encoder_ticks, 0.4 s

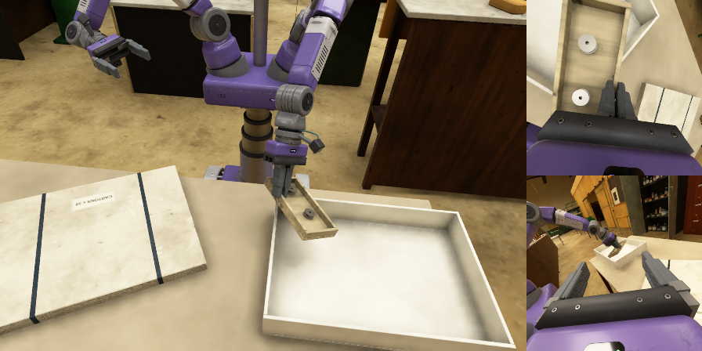R joints 45 18 -4 110 65 89 46, 403 -307 358, 52 85 -7, 84 -53 -15, 94. L joints -5 50 -1 83 138 -22 71, 653 129 172, 51 -6 -86, 50 -79 35, 8. Torso joints 227. Camera 1249 134 763, -74 -6 -67, -11 99 3
2562,2257,1997,3303,2792,3063,2572,94,1995,2611,2035,2994,3615,1793,2855,8,227

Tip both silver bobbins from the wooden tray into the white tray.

2562,2256,1997,3303,2792,3063,2571,94,2066,2577,2058,3057,3663,1936,2925,0,227
